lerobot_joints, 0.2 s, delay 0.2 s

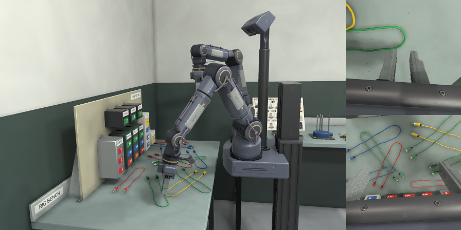R joints -60 22 -5 78 -10 96 54, 305 47 431, 0 0 -100, 0 100 0, 110. L joints 34 28 -12 101 -6 27 -25, 404 504 73, 21 5 -98, -25 97 0, 20. Torso joints 517. Base. Camera 142 1599 574, 19 -97 -16, -98 -19 -2
{"right_j1.pos": -59.5, "right_j2.pos": 21.9, "right_j3.pos": -5.4, "right_j4.pos": 78.2, "right_j5.pos": -9.6, "right_j6.pos": 96.4, "right_j7.pos": 54.5, "right_grip.pos": 100, "left_j1.pos": 33.6, "left_j2.pos": 28.3, "left_j3.pos": -11.5, "left_j4.pos": 100.9, "left_j5.pos": -6.3, "left_j6.pos": 26.8, "left_j7.pos": -25.2, "left_grip.pos": 18, "t1.pos": 516.9, "forward.pos": 0.0, "left.pos": 0.0, "turn_left.pos": 0.0}

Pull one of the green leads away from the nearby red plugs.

{"right_j1.pos": -59.5, "right_j2.pos": 21.9, "right_j3.pos": -5.4, "right_j4.pos": 78.2, "right_j5.pos": -9.6, "right_j6.pos": 96.4, "right_j7.pos": 54.5, "right_grip.pos": 100, "left_j1.pos": 39.9, "left_j2.pos": 33.5, "left_j3.pos": -5.6, "left_j4.pos": 98.0, "left_j5.pos": -7.1, "left_j6.pos": 25.4, "left_j7.pos": -37.4, "left_grip.pos": 18, "t1.pos": 516.9, "forward.pos": -0.1, "left.pos": -0.2, "turn_left.pos": 0.0}
